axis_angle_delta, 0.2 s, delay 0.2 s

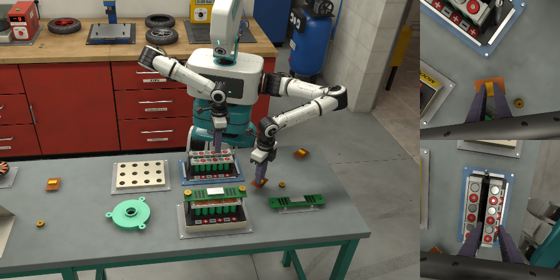R 328 36 110, 1 0 -100, -93 -37 -1, 38. L 419 240 53, 0 -1 -100, -92 39 0, 17. Base. Camera 1633 279 1094, -80 -17 -58, -23 97 4

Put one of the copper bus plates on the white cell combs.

right position: -0.5 -7.9 2.4; rotation: -0.98 -0.09 -0.15 0.2
left position: -1.9 -4.2 7.7; rotation: 0.04 0.03 1.00 14.0; gripper: 0.9
base: 0.0 0.0 0.0
